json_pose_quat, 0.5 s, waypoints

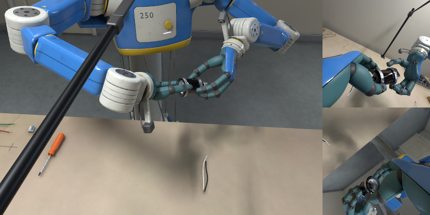R 532 -41 265, -15 97 -20, -77 -25 -59, 51, tips 16 14 125, 21 80 126, 4 80 126. L 525 11 258, 4 -92 -39, -99 -8 9, 38, tips 15 -19 124, 21 -71 125, 4 -73 125. Base. Camera 1058 -235 742, -69 19 -70, 27 96 0
{"right": {"position": [0.532, -0.041, 0.265], "rotation": [0.541, -0.720, 0.291, 0.324], "gripper": 0.051, "thumb": [0.016, 0.014, 0.125], "index": [0.021, 0.080, 0.126], "middle": [0.004, 0.080, 0.126]}, "left": {"position": [0.525, 0.011, 0.258], "rotation": [0.400, 0.629, -0.550, 0.378], "gripper": 0.038, "thumb": [0.015, -0.019, 0.124], "index": [0.021, -0.071, 0.125], "middle": [0.004, -0.073, 0.125]}, "base": [0.000, 0.000, 0.000]}

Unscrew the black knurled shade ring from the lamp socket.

{"right": {"rotation": [0.632, -0.770, -0.073, 0.036], "gripper": 0.039, "thumb": [0.016, 0.023, 0.124], "index": [0.021, 0.073, 0.125], "middle": [0.004, 0.075, 0.125]}, "left": {"position": [0.526, 0.011, 0.259], "rotation": [0.524, 0.653, -0.481, 0.261], "gripper": 0.023, "thumb": [0.018, -0.048, 0.116], "index": [0.021, -0.054, 0.120], "middle": [0.005, -0.061, 0.122]}}
